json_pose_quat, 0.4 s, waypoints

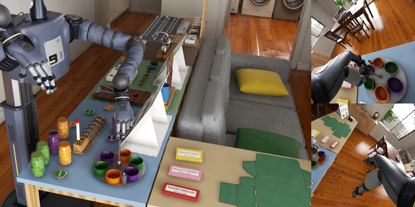R 385 -459 537, 0 0 -100, 100 0 0, 96, tips 15 -12 123, 21 106 124, 4 106 125, -13 107 122, -28 104 102. L 504 -115 187, 0 1 -100, -55 84 1, 25, tips 16 -25 124, 24 -65 125, 6 -65 125, -10 -40 59, -21 -40 53. Base. Camera 1058 -1274 1034, -29 83 -48, 93 36 7
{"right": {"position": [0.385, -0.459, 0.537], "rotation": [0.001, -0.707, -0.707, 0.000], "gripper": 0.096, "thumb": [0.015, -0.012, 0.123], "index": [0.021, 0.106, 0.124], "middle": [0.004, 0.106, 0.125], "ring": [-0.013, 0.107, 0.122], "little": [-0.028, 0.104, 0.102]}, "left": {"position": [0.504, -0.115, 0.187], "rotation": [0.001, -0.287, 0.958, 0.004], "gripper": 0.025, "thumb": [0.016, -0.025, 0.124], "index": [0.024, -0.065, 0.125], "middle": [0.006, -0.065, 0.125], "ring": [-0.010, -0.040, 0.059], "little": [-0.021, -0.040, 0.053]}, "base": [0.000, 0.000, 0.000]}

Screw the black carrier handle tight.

{"right": {"position": [0.385, -0.458, 0.538], "rotation": [0.000, -0.707, -0.707, 0.000]}, "left": {"position": [0.505, -0.114, 0.188], "rotation": [-0.001, -0.005, 1.000, 0.002], "gripper": 0.010, "thumb": [0.014, -0.039, 0.120], "index": [0.023, -0.057, 0.123], "middle": [0.006, -0.057, 0.122], "ring": [-0.010, -0.041, 0.057], "little": [-0.021, -0.041, 0.051]}}
